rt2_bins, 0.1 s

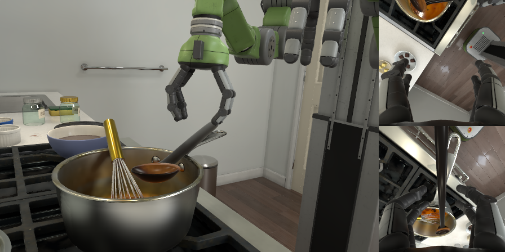R 570 87 162, 8 8 -99, -67 74 0, 57, tips 18 -37 147, 18 37 147, -18 37 147, -18 -36 147. L 552 321 283, 4 -1 -100, -83 -55 -3, 126, tips 18 74 147, 18 -74 147, -18 -74 147, -18 74 147. Camera 896 589 278, -51 -83 -23, -86 51 5

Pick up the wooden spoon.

0 128 128 128 128 128 128 139 128 128 128 128 128 128 128 128 128 128 128 128 128 128 128 128 128 128 0 128 128 128 128 128 128 128 128 128 128 128 128
